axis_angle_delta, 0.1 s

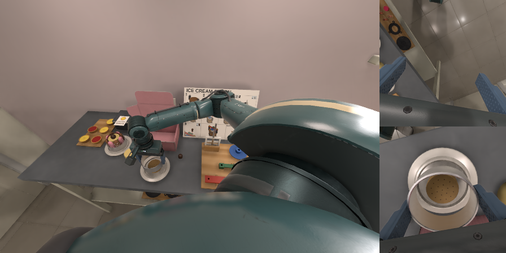R 418 -136 77, -1 -1 -100, 74 67 -1, 93. L 300 230 386, 0 0 -100, 0 100 0, 110. Base. Head -43 45. Camera 89 -56 580, 52 -49 -70, -69 -73 0

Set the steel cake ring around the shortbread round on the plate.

right position: -0.1 -0.1 -0.4; rotation: 0.01 -0.16 0.99 0.2; gripper: 8.2
left position: 0.0 0.0 0.0
